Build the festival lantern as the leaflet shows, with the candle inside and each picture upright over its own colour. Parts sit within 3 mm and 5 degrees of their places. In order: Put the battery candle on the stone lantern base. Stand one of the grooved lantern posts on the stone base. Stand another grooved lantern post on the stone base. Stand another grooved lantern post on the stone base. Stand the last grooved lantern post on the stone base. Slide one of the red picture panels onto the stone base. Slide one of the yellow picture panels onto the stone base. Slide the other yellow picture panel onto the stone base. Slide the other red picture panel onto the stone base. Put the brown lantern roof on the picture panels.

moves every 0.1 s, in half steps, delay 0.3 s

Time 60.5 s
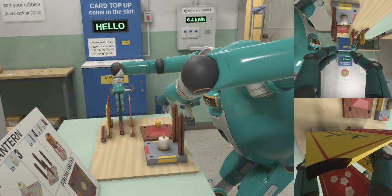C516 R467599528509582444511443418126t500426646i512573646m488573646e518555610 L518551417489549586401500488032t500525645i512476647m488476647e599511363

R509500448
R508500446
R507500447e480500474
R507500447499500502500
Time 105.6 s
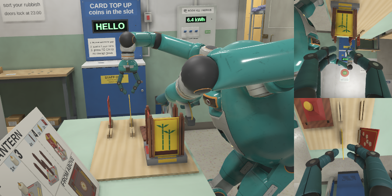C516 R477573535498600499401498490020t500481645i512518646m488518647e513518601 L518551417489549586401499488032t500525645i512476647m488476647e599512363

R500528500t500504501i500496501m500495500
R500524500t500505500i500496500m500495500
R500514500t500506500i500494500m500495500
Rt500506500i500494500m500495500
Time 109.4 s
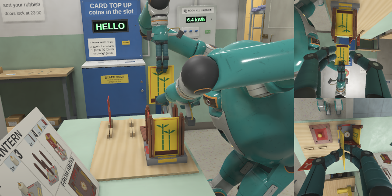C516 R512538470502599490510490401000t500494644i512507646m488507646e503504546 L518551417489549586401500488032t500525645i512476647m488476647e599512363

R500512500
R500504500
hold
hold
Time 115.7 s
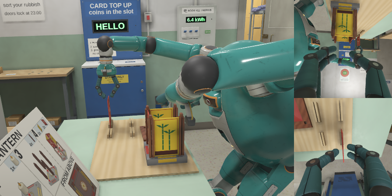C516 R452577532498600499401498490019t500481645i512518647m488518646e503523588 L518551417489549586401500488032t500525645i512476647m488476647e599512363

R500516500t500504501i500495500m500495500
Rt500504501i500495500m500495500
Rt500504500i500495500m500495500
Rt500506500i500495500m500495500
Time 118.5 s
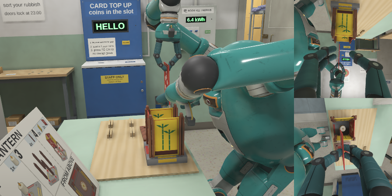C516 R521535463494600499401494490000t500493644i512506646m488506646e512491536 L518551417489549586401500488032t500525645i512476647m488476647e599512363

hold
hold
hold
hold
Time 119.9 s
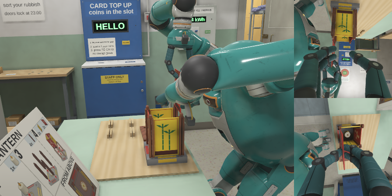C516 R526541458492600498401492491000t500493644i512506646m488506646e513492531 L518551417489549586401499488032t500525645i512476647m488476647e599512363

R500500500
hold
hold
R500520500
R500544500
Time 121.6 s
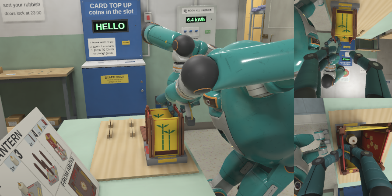C516 R526576458492600498401492491000t500493644i512506646m488506646e506507529 L518551417489549586401500488032t500525645i512476647m488476647e599512363

hold
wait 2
R498504499502500501500t500516492i500486494m500487494
Rt500501500i500499500m500499500
Rt500499500i500501500m500501500
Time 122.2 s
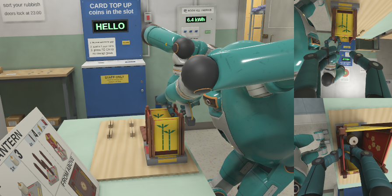C516 R526577458492600498401492491000t500493644i512506646m488506646e505508529 L518551417489549586401500488032t500525645i512476647m488476647e599512363

Rt500498500i500503500m500502500
Rt500497499i500503499m500503499
R500500500t500492500i500509500m500508500
Rt500490500i500509500m500509500
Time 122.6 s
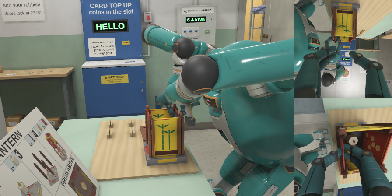C516 R526577458492600499401492491000t500491645i512508647m488508647e506508528 L518551417489549586401500488032t500525645i512476647m488476647e599512363

Rt500494501
hold
hold
hold
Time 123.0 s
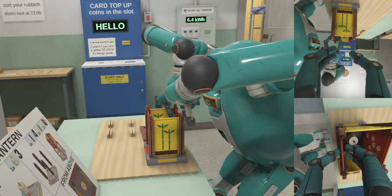C516 R526577458492600499401492491016t500482645i512516646m488515646e506508528 L518551417489549586401500488032t500525645i512476647m488476647e599512363

hold
R500476500t500491500i500508500m500509500
R500452504t500489500i500511500m500511500
R495434518
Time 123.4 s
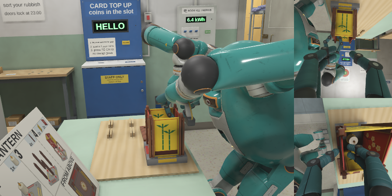C516 R526577458492600499401492491019t500481646i512518646m488518646e506508528 L518551417489549586401500488032t500525645i512476647m488476647e599512363

R487432538499502497500
R476454573500506496500
R464486601501508494500t500499500e481496607
R459524610502508492500e479516615
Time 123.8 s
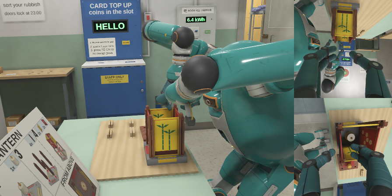C516 R525564462492600498401492492040t500471646i512528646m488528646e506502534 L518551417489549586401499488032t500525645i512476647m488476647e599512363

R463552607502506492500
R465574599501506494500
R467582591502506496500
R473586574502506496500
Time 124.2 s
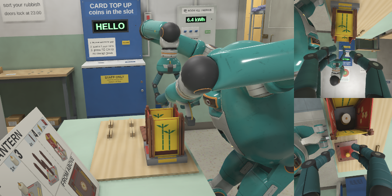C516 R517568485497600499400497497041t500470646i512529646m488529646e502506558 L518551417489549586401500488032t500525645i512476647m488476647e599512363

R481582555502504496500
R486568540e500532536
R490546529501502498500
R495522513
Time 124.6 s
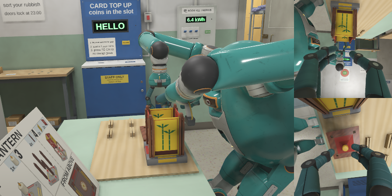C516 R512586502501600499400501501042t500470646i512529646m488529646e500517575 L518551417489549586401500488032t500525645i512476647m488476647e599512363

hold
R500500500
hold
hold
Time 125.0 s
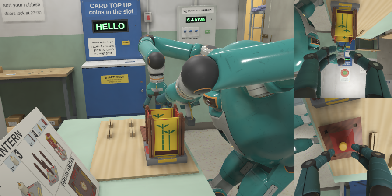C516 R510592505502600499400502502042t500470646i512529646m488529646e501520578 L518551417489549586401500488032t500525645i512476647m488476647e599512363

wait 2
R501518498
R503536499t500505500i500496500m500497500
R502542501t500512500i500488500m500489500
R500534500t500512500i500488500m500489500
R500520500t500512500i500488500m500489500
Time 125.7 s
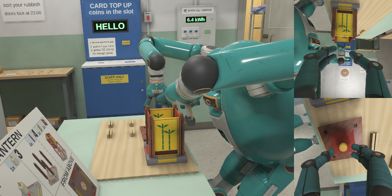C516 R511596505502600500400502502040t500471646i512528646m488528646e500522578 L518551417489549586401500488032t500525645i512476647m488476647e599512363

Rt500506500i500495500m500495500
Rt500500499m500501500
Rt500513494i500491496m500491496
Rt500525487i500482492m500482492
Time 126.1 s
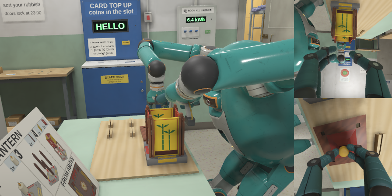C516 R511601505502600500400502502018t500482647i512517647m488518647e499525577 L518551417489549586401500488032t500525645i512476647m488476647e599512363

Rt500528485i500479490m500479491
R500496500t500528485i500479490m500478491
R500476500
R501450498t500522489i500483493m500481493
R501424489
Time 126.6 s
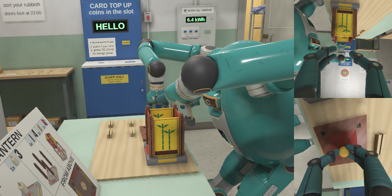C516 R511601505501600500400502502014t500485645i512515646m488517646e499525577 L518551417489549586401500488032t500525645i512476647m488476647e599512363

R502402479t500524488i500482492m500480492e511444488
R504384471500502500500t500527486i500479491m500477490e514432478
R505378469t500530483i500477489m500475488e515434474
R504374466t500531482i500475488m500473488e517436471
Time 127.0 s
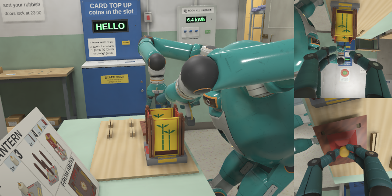C516 R511588504501600499400501502014t500485645i512515646m488518646e501516577 L518551417489549586401500488032t500525645i512476647m488476647e599512363

R506378462
R506394445500502500500t500530482
R508420423
R510458397501502498500
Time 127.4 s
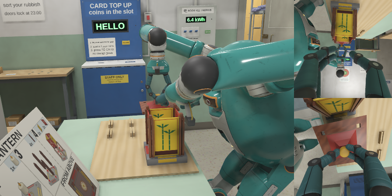C516 R511562497501600500400501503013t500485645i512515646m488517646e505503570 L518551417489549586401500488032t500525645i512476647m488476647e599512363

R509490381500504500500
R509516386e509502390
R507528403497502501500e512508407
R503528428e510512433
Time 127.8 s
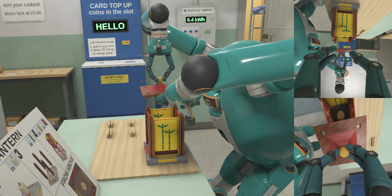C516 R513547478502600500400502504013t500485644i512515646m488517646e506497548 L518551417489549586401500488032t500525645i512476647m488476647e599512363

R502522452e508510454
R501512476
R499504493500502500500
R499500502500502500500
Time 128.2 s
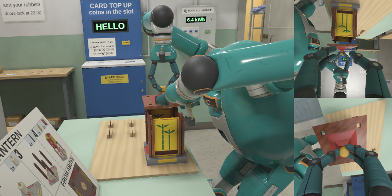C516 R514552459502600500400502506013t500485644i512515646m488517646e508499532 L518551417489549586401500488032t500525645i512476647m488476647e599513363

hold
R500500500
hold
hold
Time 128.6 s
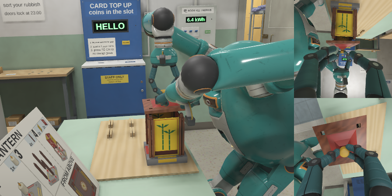C516 R514554457502600500400502507013t500485644i512515646m488517646e508500531 L518551417489549586401500488032t500525645i512476647m488476647e599513363

hold
R498508499502498505500
R496516498503496508500
R499520497
R500522500501498503500
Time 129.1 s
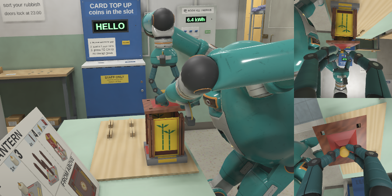C516 R514554457501600499400501507013t500485644i512515646m488517646e508500531 L518551417489549586401500488032t500525645i512476647m488476647e599512363

R500520500
R500518500
R500510500
hold
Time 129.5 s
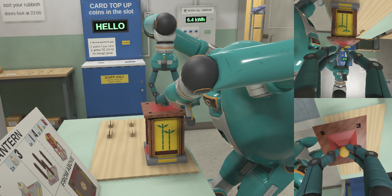C516 R514559456497600501400497504013t500485644i512515646m488517646e508501530 L518551417489549586401500488032t500525645i512476647m488476647e599513363

Rt500529483m500472486
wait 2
R500502500t500516493i500487495m500485495
Rt500501500i500499500m500500501
Rt500499500i500501500m500501500
Rt500498500i500502500m500502500
Rt500497499i500503499m500503499
Rt500492500i500509500m500507500
Rt500488500i500512500m500510500
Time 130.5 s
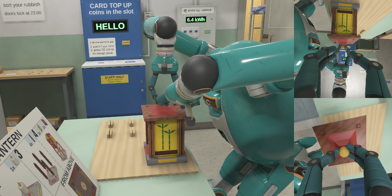C516 R514560456497600501400497504018t500483645i512516646m488520647e508502530 L518551417489549586401500488032t500525645i512476647m488476647e599513363

Rt500491501i500509501m500506500
Rm500502500
Ri500501500
hold
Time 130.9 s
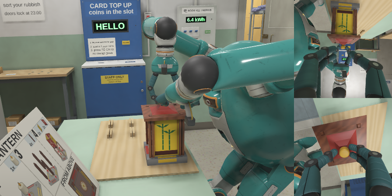C516 R514561456497600501400497504036t500473645i512526646m488527647e508502530 L518551417489549586401500488032t500525645i512476647m488476647e599513363

hold
R500474500t500491500i500508500m500508500
R499446506t500483500i500517500m500517500
R501436532t500482500i500518500m500519500
R502444566i500513500m500513500e499468563
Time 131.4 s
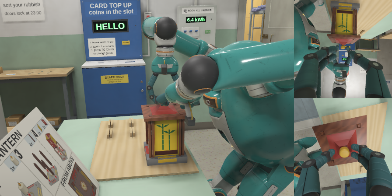C516 R514559456497600501400497504043t500469646i512530646m488529647e508501530 L518551417489549586401500488032t500525645i512476647m488476647e599513363

R501460604e492474599
R501478629e490486625
R502490632501500498500e495498628
R501492620e504504619
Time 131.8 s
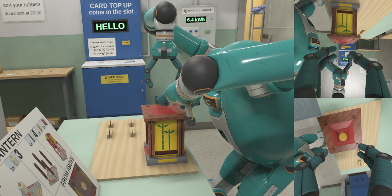C516 R514547470497600500400497504078t500452646i512547647m488547647e508495544 L518551417489549586401499488032t500525645i512476647m488476647e599512363

R503492591e509504588
R501494564e510504559
R500498531
R500500509
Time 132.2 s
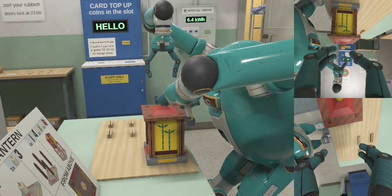C516 R515544495497600500400497504079t500451646i512548647m488548647e509495569 L518551417489549586401500488032t500525645i512476647m488476647e599512363

hold
hold
hold
hold
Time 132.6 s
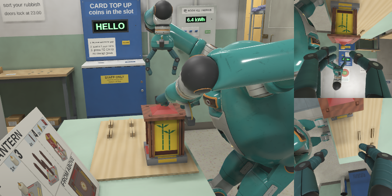C516 R515544499498600501400498504079t500451646i512548647m488548647e509495572 L518551417489549586401500488032t500525645i512476647m488476647e599512363

hold
hold
hold
hold
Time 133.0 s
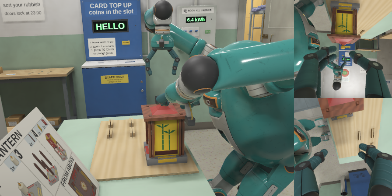C516 R515544499498600501400498504079t500451646i512548647m488548647e509495572 L518551417489549586401500488032t500525645i512476647m488476647e599512363

hold
hold
hold
hold
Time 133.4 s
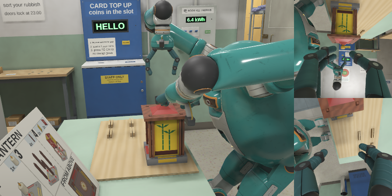C516 R515544499498600501400498504079t500451646i512548647m488548647e509495572 L518551417489549586401500488032t500525645i512476647m488476647e599512363

done
